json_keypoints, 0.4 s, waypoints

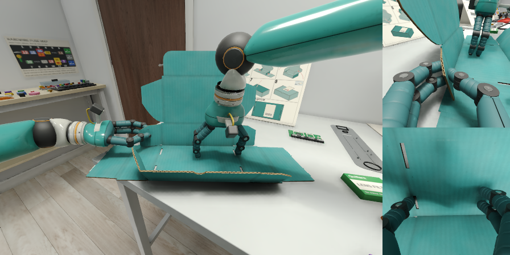R 511 -95 20, 15 2 -99, 2 100 2, 96, tips 0 -57 146, 12 56 147, -12 56 147. L 567 113 45, 21 -96 -16, -97 -20 -11, 0, tips 0 8 145, 12 -10 146, -12 -3 145. Base. Head -3 27. Camera 198 -5 251, 89 -5 -45, -5 -100 0
{"right": {"points": [493.0, -97.2, 138.7, 509.4, -153.3, 18.9, 511.8, -37.4, 21.1], "thumb": [0.0, -57.1, 145.7], "index": [11.5, 56.0, 146.6], "middle": [-11.5, 55.8, 146.8]}, "left": {"points": [541.5, 228.3, 65.1, 557.5, 110.8, 44.4, 576.9, 114.8, 46.5], "thumb": [0.0, 8.0, 144.9], "index": [11.5, -9.9, 146.4], "middle": [-11.5, -2.6, 145.2]}, "base": [0.0, 0.0, 0.000], "head": [-0.052, 0.471]}

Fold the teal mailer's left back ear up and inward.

{"right": {"points": [490.4, -93.8, 122.5, 505.9, -156.9, 5.0, 509.0, -36.6, 2.5], "thumb": [0.0, -58.6, 145.7], "index": [11.5, 62.9, 147.1], "middle": [-11.5, 56.2, 146.8]}, "left": {"points": [541.6, 228.0, 63.2, 555.1, 110.6, 40.3, 574.0, 113.3, 46.1], "thumb": [0.0, -21.2, 125.6], "index": [11.5, 19.3, 131.7], "middle": [-11.5, 13.4, 136.2]}, "base": [0.0, -0.1, 0.000]}
